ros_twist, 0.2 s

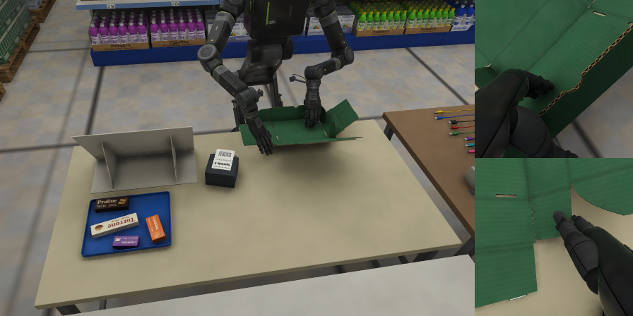R 555 -269 830, -27 -26 -93, 66 65 -37, 29, tips 55 104 74, 24 144 96, 5 154 102, -18 145 98, -40 123 85. L 431 54 794, 4 -1 -100, -95 30 -4, 96, tips 16 8 123, 21 -104 125, 4 -106 125, -12 -107 122, -28 -105 102. Base. Camera 1632 -639 1843, -68 19 -71, 25 97 2

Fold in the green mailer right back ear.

right_twist: {linear: {x: -0.095, y: 0.010, z: -0.005}, angular: {x: 0.00, y: 0.00, z: 0.00}}
right_gripper: {position: 0.030}
right_thumb: {thumb_x: 0.000, thumb_y: 0.000, thumb_z: 0.000}
right_index: {index_x: -0.006, index_y: 0.002, index_z: 0.001}
right_middle: {middle_x: 0.000, middle_y: 0.000, middle_z: 0.000}
right_ring: {ring_x: 0.000, ring_y: 0.000, ring_z: 0.000}
right_little: {little_x: 0.000, little_y: 0.000, little_z: 0.000}
left_twist: {linear: {x: 0.000, y: 0.000, z: 0.000}, angular: {x: 0.00, y: 0.00, z: 0.00}}
left_gripper: {position: 0.096}
left_thumb: {thumb_x: 0.000, thumb_y: 0.000, thumb_z: 0.000}
left_index: {index_x: 0.000, index_y: 0.000, index_z: 0.000}
left_middle: {middle_x: 0.000, middle_y: 0.000, middle_z: 0.000}
left_ring: {ring_x: 0.000, ring_y: 0.000, ring_z: 0.000}
left_little: {little_x: 0.000, little_y: 0.000, little_z: 0.000}
cmd_vel: {linear: {x: 0.000, y: 0.000}, angular: {z: 0.00}}
